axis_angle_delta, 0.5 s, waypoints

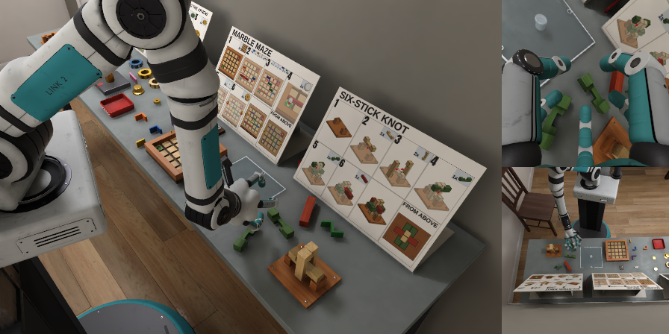R 509 -24 103, 63 43 -64, 37 -90 -24, 66, tips 0 -41 147, 39 -13 147, 24 33 146, -24 33 147, -39 -12 147. Base. Camera 210 -630 862, 31 66 -69, 91 -42 0

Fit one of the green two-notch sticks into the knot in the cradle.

position: 0.1 -0.2 -6.4; gripper: 6.6; thumb: 0.0 0.0 0.0; index: 0.0 0.0 0.0; middle: 0.1 -0.1 0.0; ring: 0.0 0.0 0.0; little: 0.0 0.0 0.0
